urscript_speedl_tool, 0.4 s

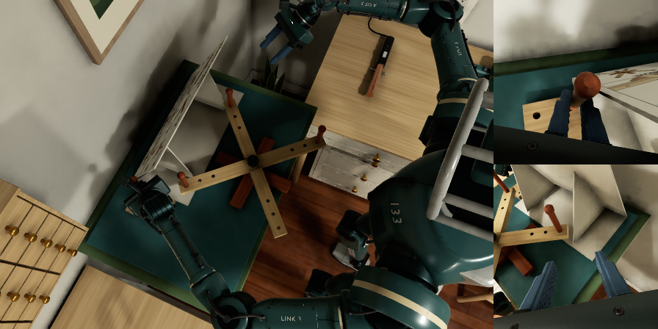R 51 900 703, -67 67 -32, -44 0 90, 51. L -323 1039 347, -48 72 50, 74 2 68, 15. Base. Camera 1117, -1 93 37, 100 2 0

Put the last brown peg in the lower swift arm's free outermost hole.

speedl(in_tool([0.000, 0.000, 0.000, 0.00, 0.00, 0.00]), a=5) # right
rq_move(138) # right
speedl(in_tool([-0.019, -0.001, -0.078, 0.00, 0.00, 0.00]), a=5) # left
rq_move(255) # left
set_base([0.000, 0.000, 0.000])
